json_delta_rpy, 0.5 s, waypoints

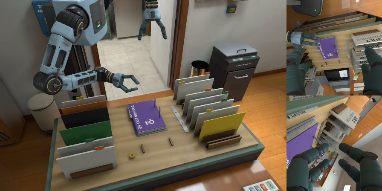R 344 -187 132, 98 -10 -19, 21 56 80, 17, tips 19 -17 131, 19 17 131, -19 16 131, -19 -17 131. L 418 -71 372, 5 -23 -97, 97 23 0, 112, tips 19 66 131, 19 -66 131, -19 -66 131, -19 66 131. Base. Camera 534 -999 768, -14 75 -65, 99 17 -2

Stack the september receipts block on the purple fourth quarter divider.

{"right": {"position": {"x": 123.7, "y": -3.8, "z": 37.7}, "rotation": {"roll": -21.3, "pitch": 14.9, "yaw": 22.6}, "thumb": {"thumb_x": 0.0, "thumb_y": 0.2, "thumb_z": -0.1}, "index": {"index_x": 0.0, "index_y": -0.2, "index_z": 0.0}, "middle": {"middle_x": 0.0, "middle_y": -0.1, "middle_z": 0.1}, "ring": {"ring_x": 0.0, "ring_y": 0.1, "ring_z": 0.0}}, "left": {"position": {"x": 0.1, "y": -0.2, "z": 0.0}}, "base": {"forward": 0.1, "left": 0.1, "turn_left": 0.0}}
